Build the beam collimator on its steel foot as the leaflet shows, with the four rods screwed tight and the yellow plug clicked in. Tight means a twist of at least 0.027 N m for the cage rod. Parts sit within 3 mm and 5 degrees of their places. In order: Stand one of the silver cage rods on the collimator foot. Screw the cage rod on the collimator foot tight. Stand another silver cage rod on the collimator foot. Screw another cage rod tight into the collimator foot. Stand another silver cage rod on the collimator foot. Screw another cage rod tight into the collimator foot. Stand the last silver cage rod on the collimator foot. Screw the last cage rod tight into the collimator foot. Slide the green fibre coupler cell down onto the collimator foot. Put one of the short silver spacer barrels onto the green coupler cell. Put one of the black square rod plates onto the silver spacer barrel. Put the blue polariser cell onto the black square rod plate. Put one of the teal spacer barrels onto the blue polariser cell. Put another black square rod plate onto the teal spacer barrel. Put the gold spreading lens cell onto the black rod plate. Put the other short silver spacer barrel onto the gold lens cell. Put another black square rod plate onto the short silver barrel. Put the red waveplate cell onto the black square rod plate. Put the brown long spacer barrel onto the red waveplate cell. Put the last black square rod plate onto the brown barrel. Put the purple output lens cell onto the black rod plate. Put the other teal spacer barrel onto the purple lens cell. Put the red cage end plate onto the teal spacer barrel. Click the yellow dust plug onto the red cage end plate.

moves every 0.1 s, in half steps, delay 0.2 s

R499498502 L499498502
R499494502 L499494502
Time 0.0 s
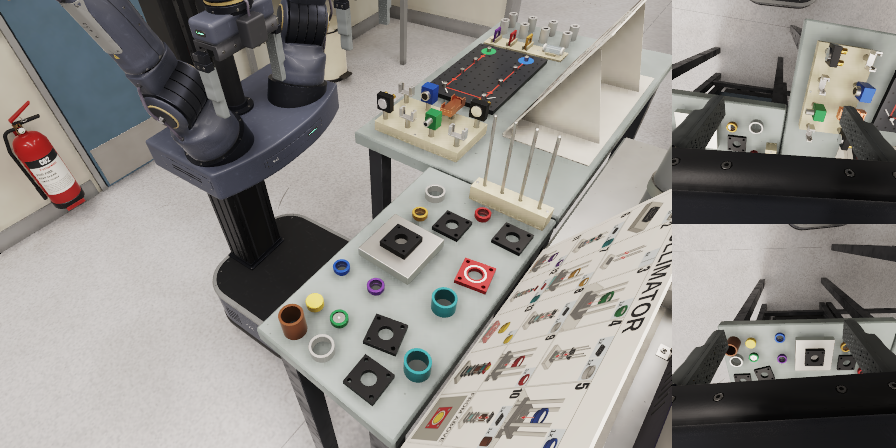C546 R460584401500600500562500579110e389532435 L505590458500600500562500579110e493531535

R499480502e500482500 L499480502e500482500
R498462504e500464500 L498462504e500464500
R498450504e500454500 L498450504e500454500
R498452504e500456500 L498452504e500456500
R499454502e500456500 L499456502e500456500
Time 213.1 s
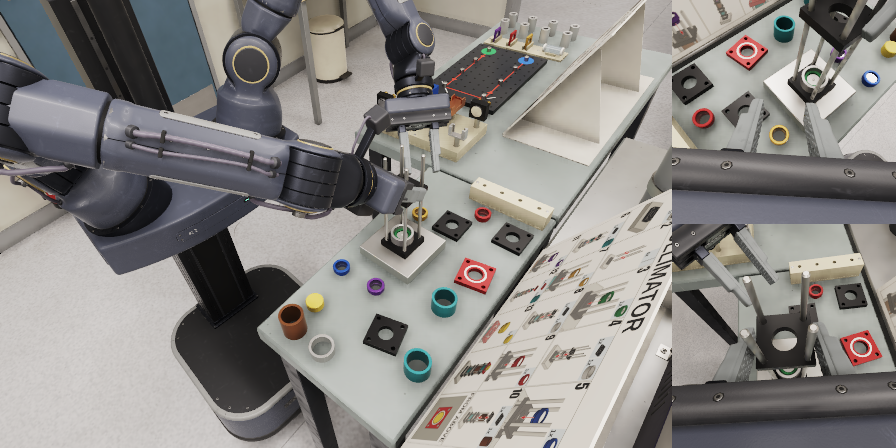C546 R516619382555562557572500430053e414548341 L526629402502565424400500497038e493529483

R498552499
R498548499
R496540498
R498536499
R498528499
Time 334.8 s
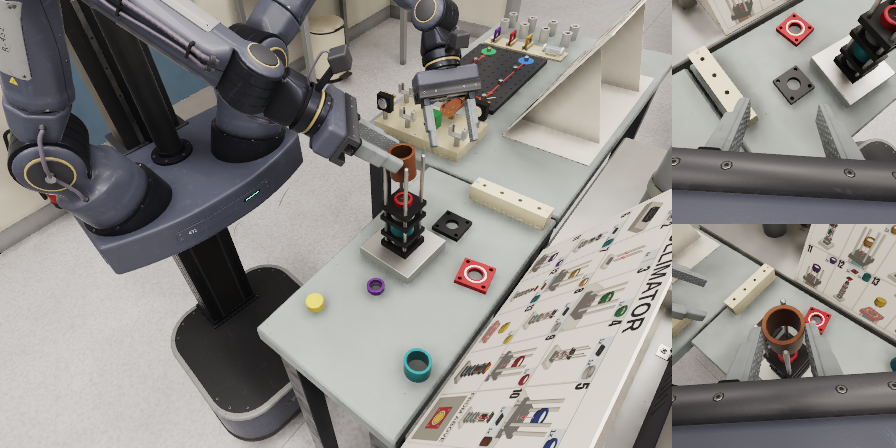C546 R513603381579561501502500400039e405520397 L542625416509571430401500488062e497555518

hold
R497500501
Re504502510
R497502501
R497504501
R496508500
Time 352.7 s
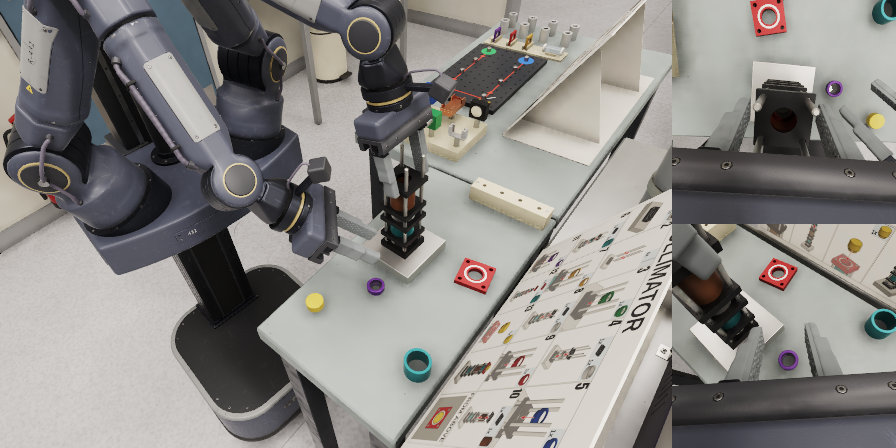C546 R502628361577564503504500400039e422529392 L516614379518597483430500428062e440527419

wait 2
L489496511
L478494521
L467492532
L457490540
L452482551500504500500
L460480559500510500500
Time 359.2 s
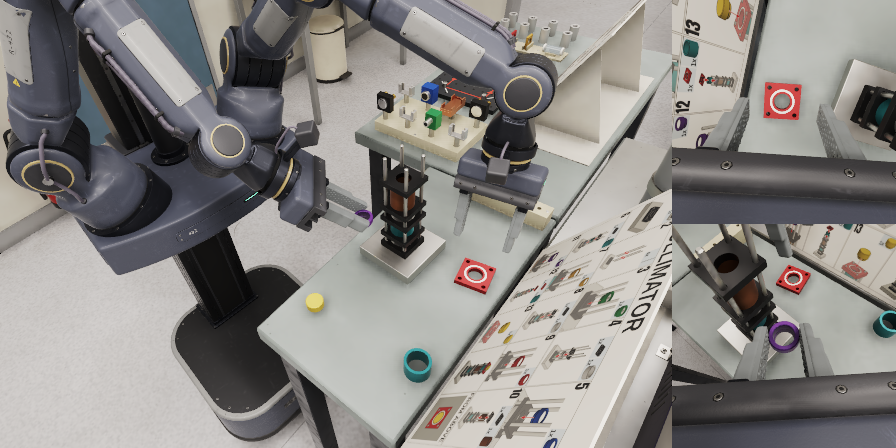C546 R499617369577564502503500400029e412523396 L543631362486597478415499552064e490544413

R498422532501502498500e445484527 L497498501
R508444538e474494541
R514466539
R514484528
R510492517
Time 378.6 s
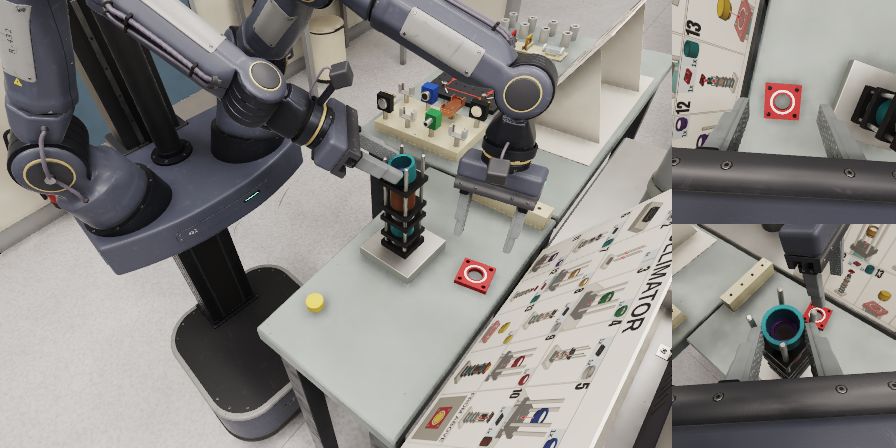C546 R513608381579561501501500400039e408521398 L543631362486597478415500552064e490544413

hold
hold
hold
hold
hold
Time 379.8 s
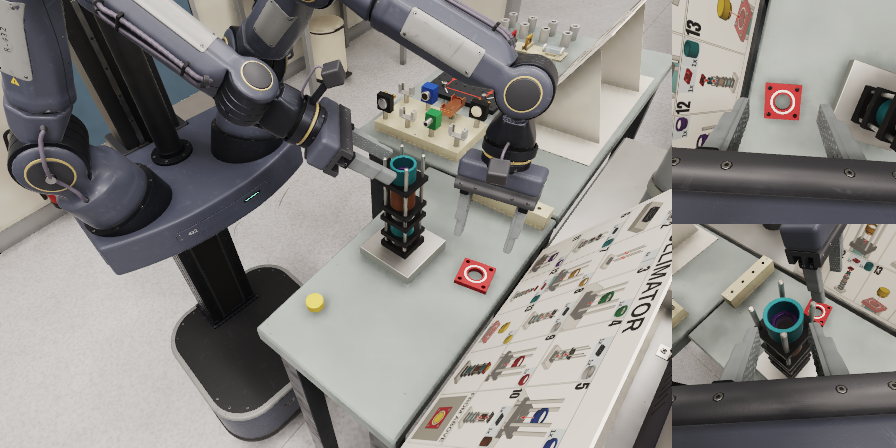C546 R509607381579561501501500400046e406520398 L543631362486597478415499552064e490544413

R436512471499496513497e465490470
R439534455500494522500e489496480
R442550441500494526500e517504496 L497500501
R444558437498492530500 L499510502499500497500
R446558438496492529500 L499524502
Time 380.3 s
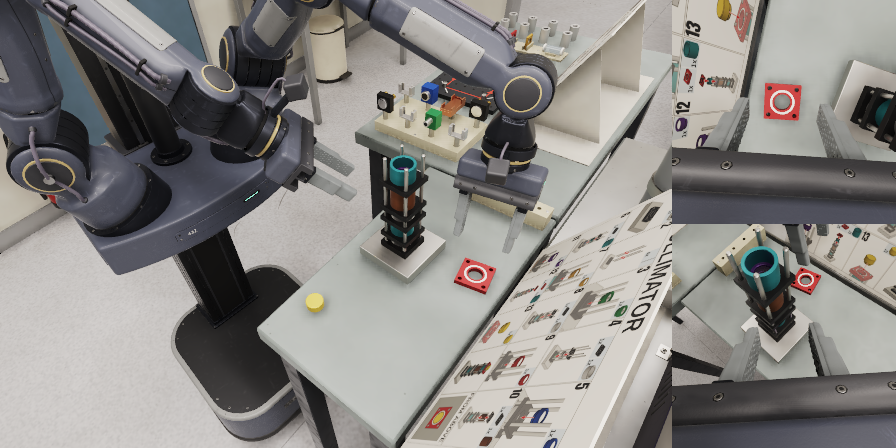C546 R495608375574568503504500400046e396517392 L543631362486597478415499552064e490544413

R449552441495494526500 L497538501
R453546447496494524500 L499546502500498500500
R461536458498494521500 L498544504
R472528469498496514500 L498534504
R478518480498498510503 L497522503
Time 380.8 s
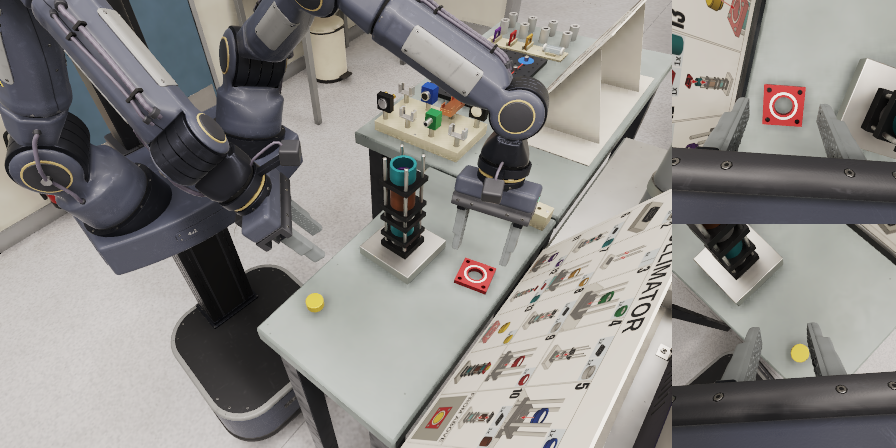C546 R481624358553585506511500401043e405519392 L543640362487597478414500552064e491546412

R486510487 L497512501
R493504495499500502500 L497504501
hold
R499498502500500500497
hold
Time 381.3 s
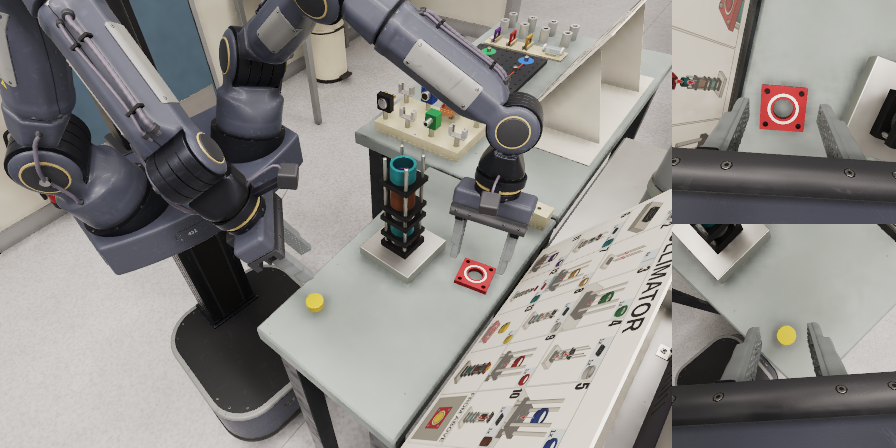C546 R477628354547588506512500401046e409521390 L543645363487597478414500552064e492548411

hold
hold
hold
hold
L497512501e498512488
L497528501e502520486
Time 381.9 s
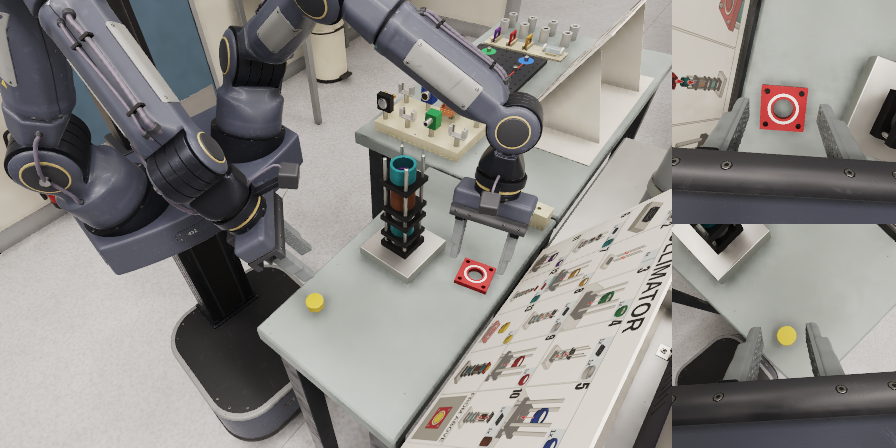C546 R477628354547588506512500401040e409521390 L543645363487597478414500552064e492548411

L497536501e509522489
L499536502
L497530501
L497524501
L499516502
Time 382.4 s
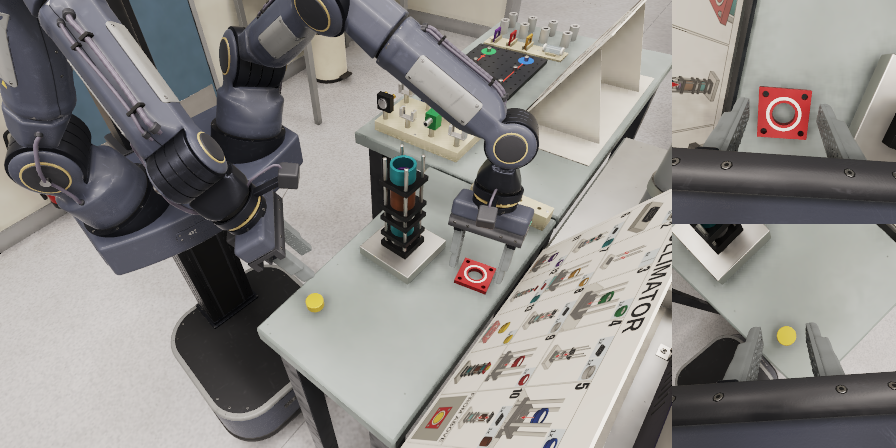C546 R477628354547588506512500401040e409521390 L543652363487597478414500552064e493552408

L499508502
hold
hold
hold
L497498501500500500460
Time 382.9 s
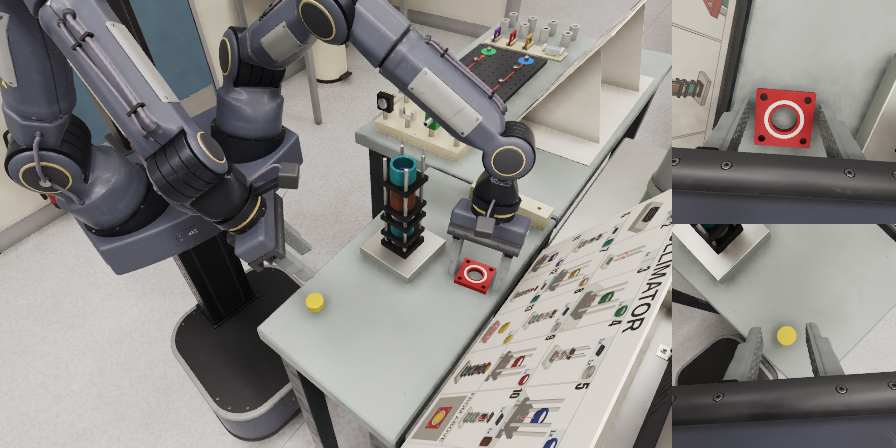C546 R477628354547588506512500401040e409521390 L543656363487597478414500552064e494554408

L497498501500500500460
L497498501500500500460
hold
L497498501500500500460
L500498500500500500490
L500498500500500500490
L497498501500500500490
hold
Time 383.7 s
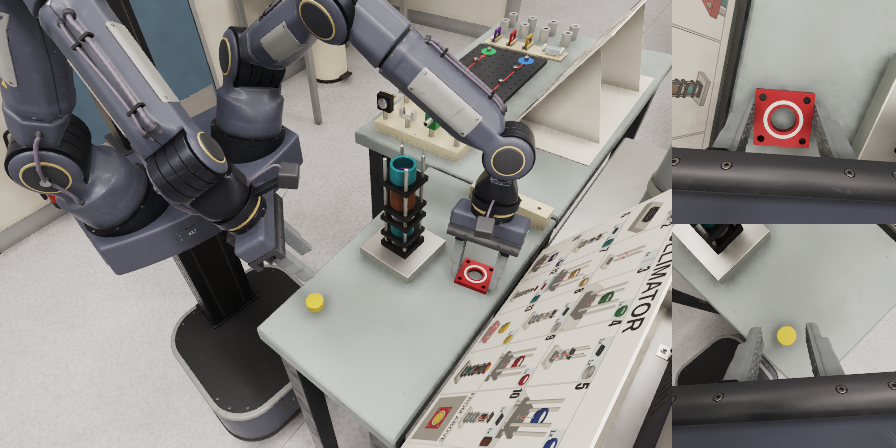C546 R477628354547588506512500401040e409521390 L543656362487597478414500552054e494554408

hold
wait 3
L499480502
L500458504
L505434515501502498500
L512420527500504500500
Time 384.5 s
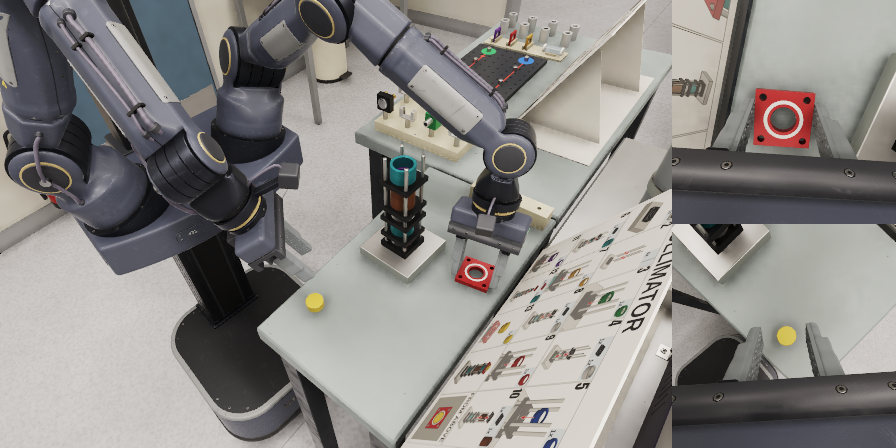C546 R477628354547588506512500401040e409521390 L543653363487597478414500552054e494554408

L520410539500506500500
L523410549500508500500
L514408558500510500500
L501408564500510500500
L486414564500510500500
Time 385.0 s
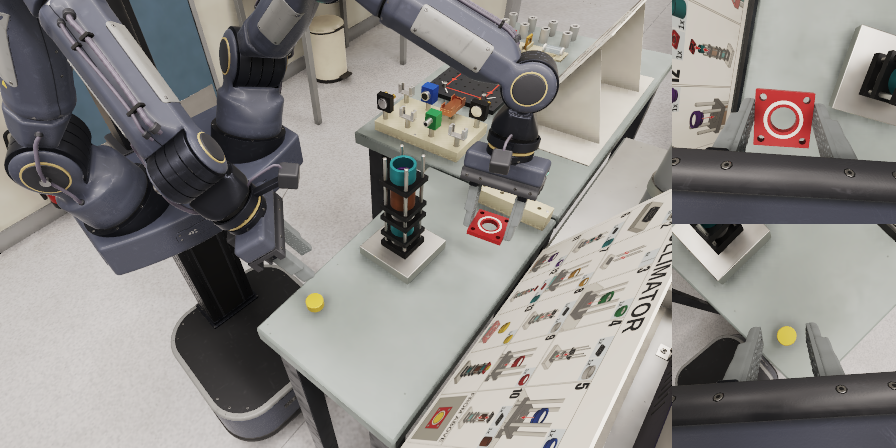C546 R477628354547588506512500401040e409521390 L548631372486597478417501556054e492543416

L473414564502512501500
L452424556502512501500
L436430544502512501500e448448552
L426440527500512500500e446456545
L425448512500510500500
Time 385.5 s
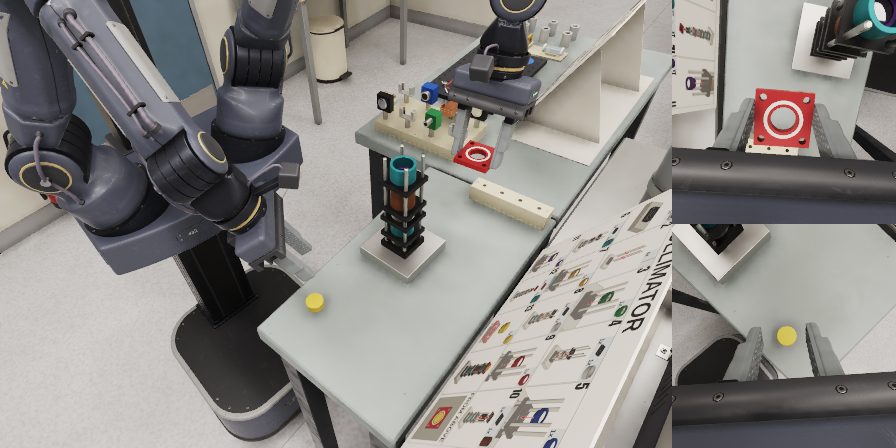C546 R477628354547588506512500401040e409521390 L542610388484597480423501564054e485529432

L435462501502508501500
L448472495501506503500
L463482495499506502500
L477488499500504500500
hold
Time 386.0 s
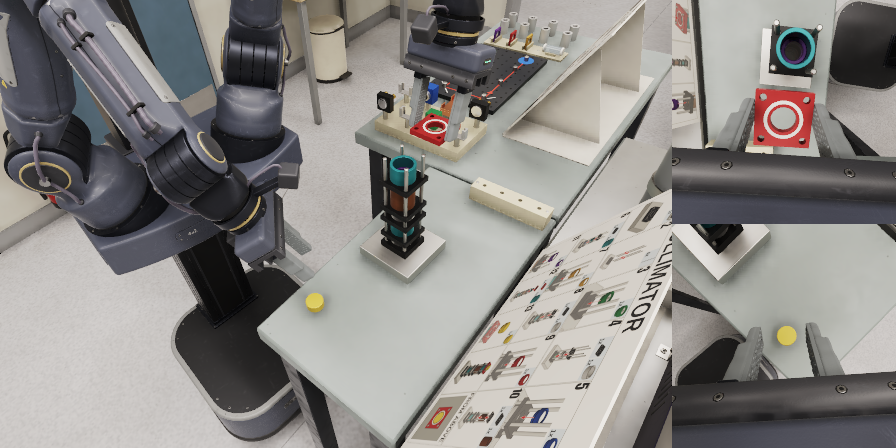C546 R477628354547588506512500401040e409521390 L525599390482597481428500570054e474520443

L494496500
hold
hold
L484500487
L470502472
L464502463
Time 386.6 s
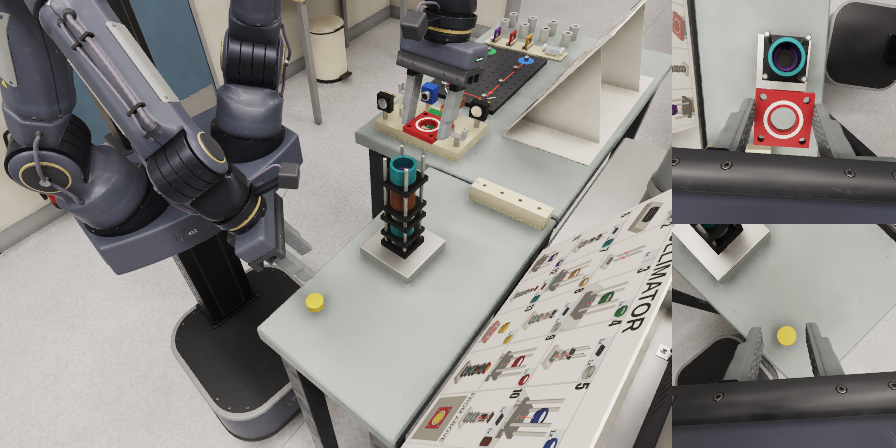C546 R477628354547588506512500401040e409521390 L523598390482597481429500571054e473519444

L460502461
L466504468
L473506476
L485508485
L493508495
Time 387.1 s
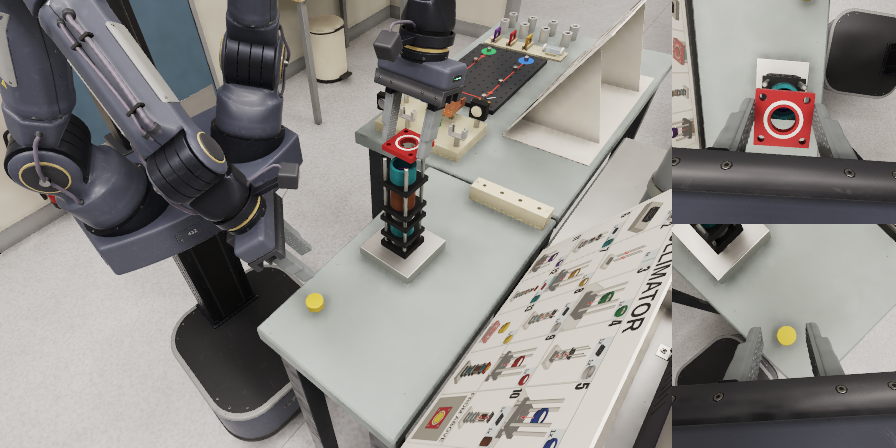C546 R477628354547588506512500401040e409521390 L515599381482597482429500571054e469519442

L497504501
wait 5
L499498502
hold
L499498502
hold
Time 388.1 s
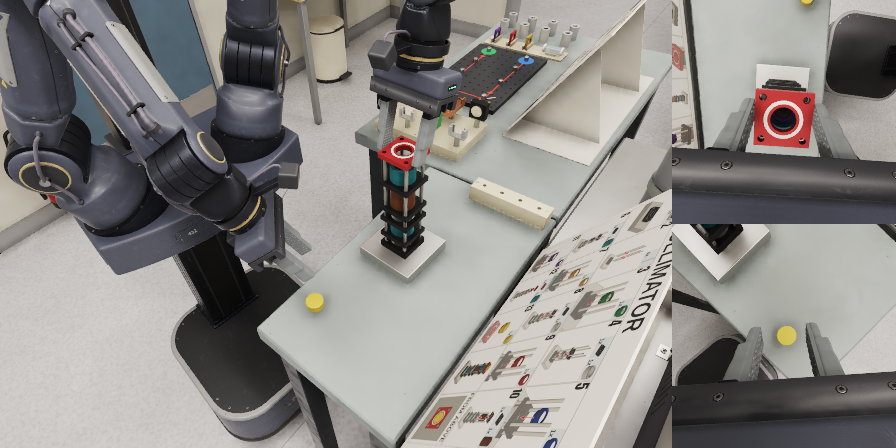C546 R477628354547588506512500401040e409521390 L513601379482597481429500571054e469519441

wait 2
L497500501
hold
L497504501
L497506501
L497506501
L497506501
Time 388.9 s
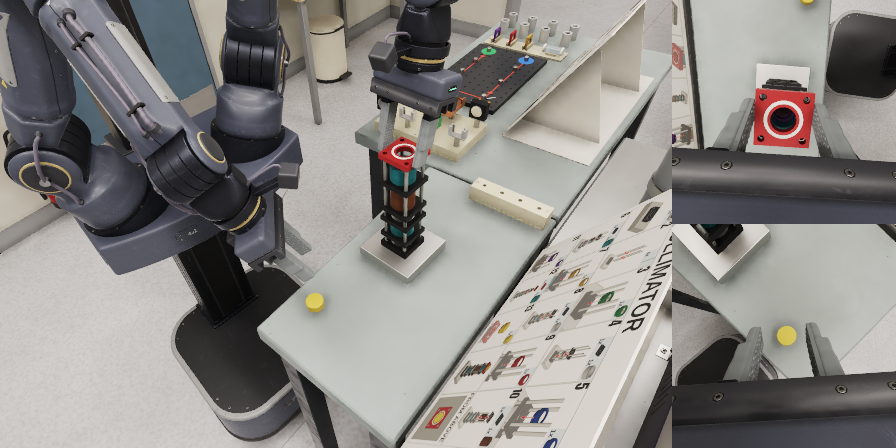C546 R477628354547588506512500401040e409521390 L514602379482597482429500571054e469519440

L497508501
L497508501
L497506501
L497506501
hold
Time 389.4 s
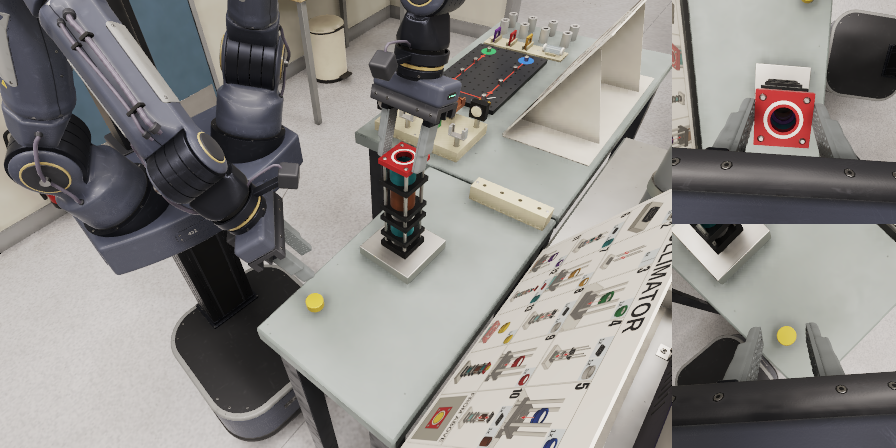C546 R477628354547588506512500401040e409521390 L514604379482597481429500571054e469520440

hold
hold
L497500501500500500515
L497500501500500500508
hold
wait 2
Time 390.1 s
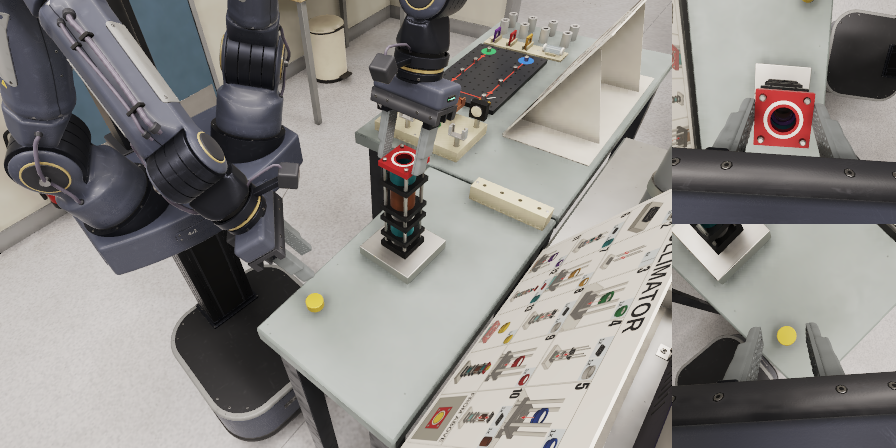C546 R477628354547588506512500401040e409521390 L514605379482597481429500571057e470520439

hold
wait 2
L507496509
L517494520
L529492534
L537488542
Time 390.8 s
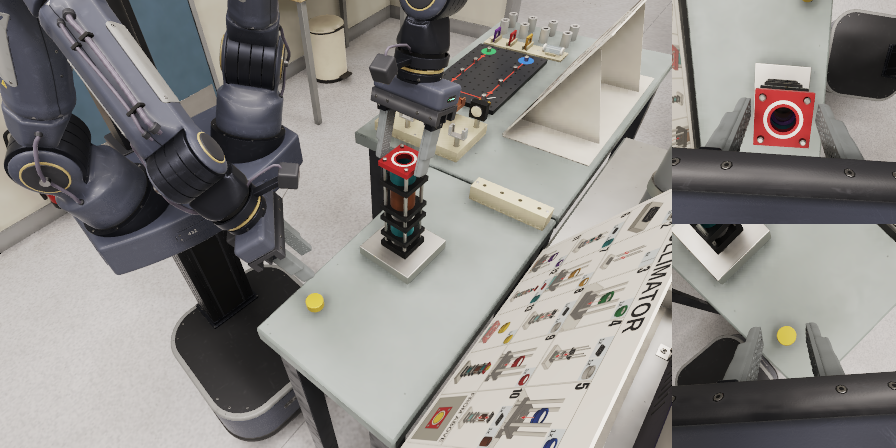C546 R477628354547588506512500401040e409521390 L514605380482597482429500571062e470520439

L545484552497496501500
L548486557497492503500
L539502551493482506500
L523520538490474509503
L514526530485470509500
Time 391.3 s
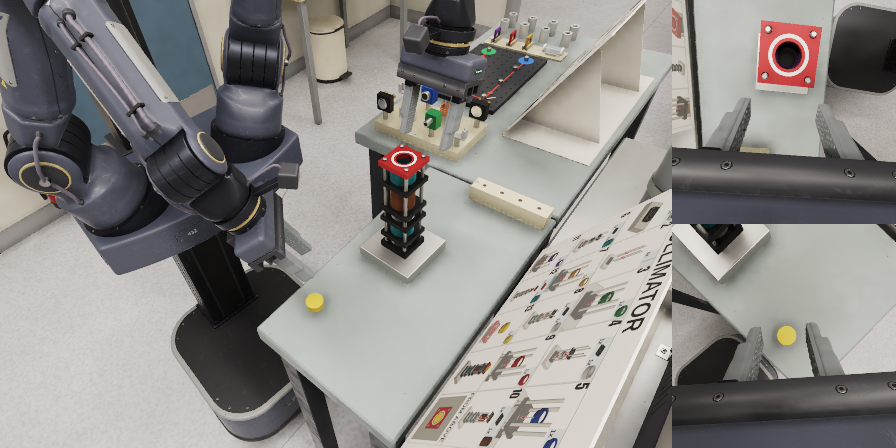C546 R477628354547588506512500401040e409521390 L525602392481596480427500569062e474520445

L512526527485468509500
L514528530483468508500
L515528530483468508495
L515526530483468508500
L516526529482468506500
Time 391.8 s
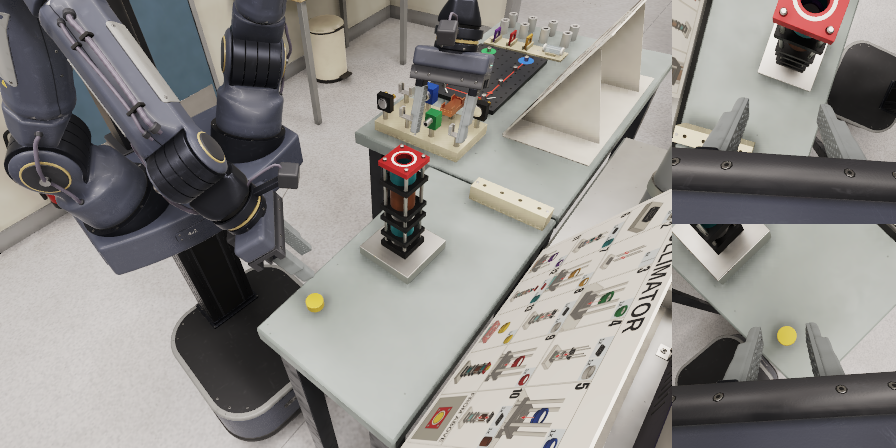C546 R477628354547588506512500401040e409521390 L531609400481591463411501547065e478520451

L516528529481468503500
R497502501 L515528530483468504500
R498512499 L517526531481468503500
R496524498 L518526529481468503500
R496538500 L517524527485472500500
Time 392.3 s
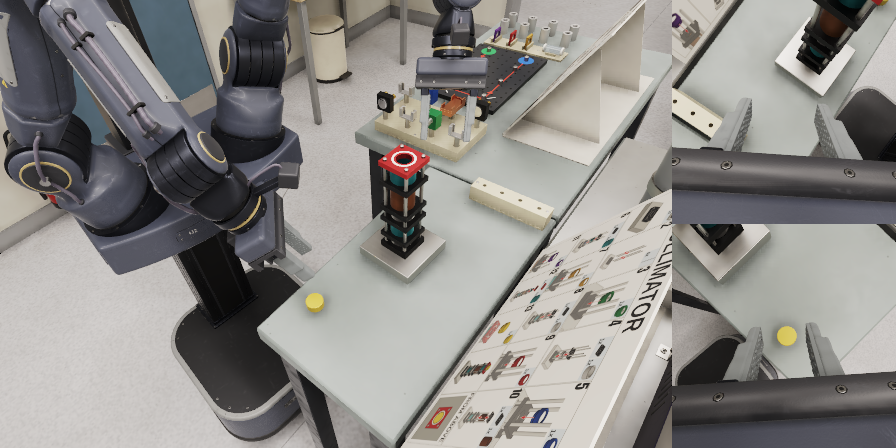C546 R477628354547588506512500401040e409521390 L536617408490582444402500518059e482520457

R497546501 L513520525486476498500
R497544501 L510516522487478499500
R497534501 L508512517489482500500
R496522500 L506508511494488500500
R496514498 L501504507496494498500
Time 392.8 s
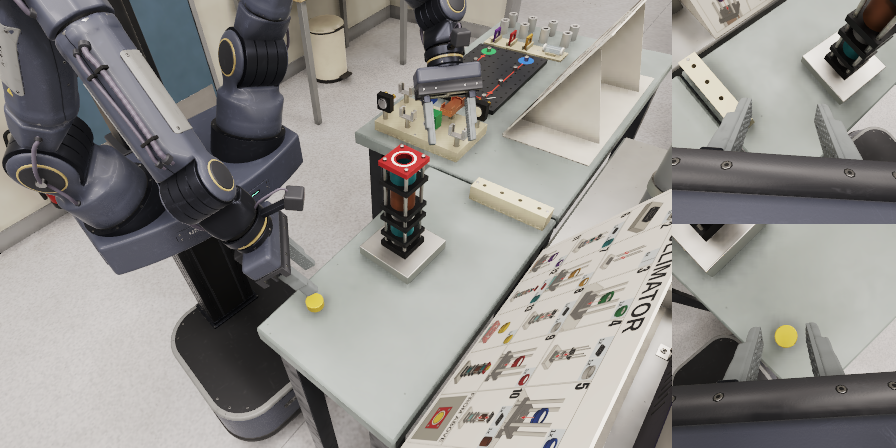C546 R477638354547588506512500401040e414525384 L541623415505573432400500493059e486522461

Le501502492
hold
hold
hold
R497512501
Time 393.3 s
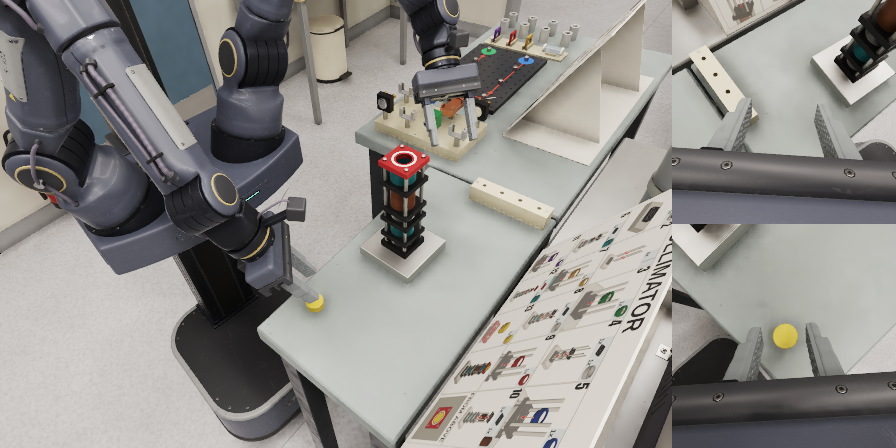C546 R477642354547588506512500401040e416526381 L542625416509570430401500487059e487523460

R497528501
R498536499e524520480
R498536499e524520480
R497530501e516516477
R497524501e511514479
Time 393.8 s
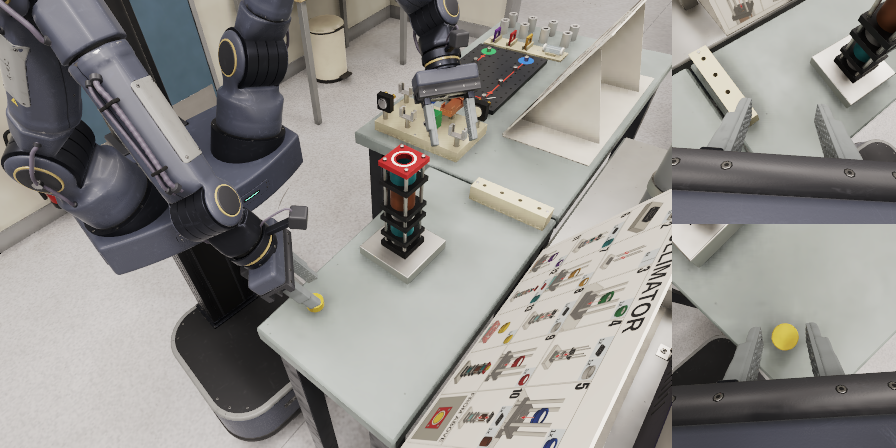C546 R477647354547588506512500401040e418529378 L542625416509570430401500487059e487523460

R497516501e508510486
R498508499500500500500e506506492
R497502501e502504496
hold
hold
